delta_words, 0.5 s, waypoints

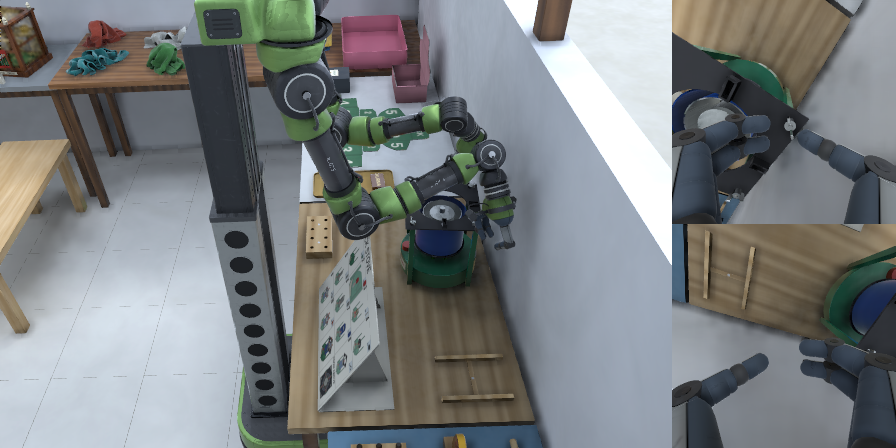R 358 1027 1108, 0 100 0, -39 0 92, 30, tips 0 -24 129, 12 23 131, -12 23 131. L 353 1047 1430, 0 100 0, 92 0 40, 26, tips 0 22 129, 12 -22 131, -12 -21 131. Base. Camera 1327, -2 65 76, 100 4 0

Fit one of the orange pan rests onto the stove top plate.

R up 2 tipaway 0 open 1t500500500i500501500m500500500 L left 47 up 21 away 20 ccw 35 close 1t500500500i500500500m500500500 B500500500
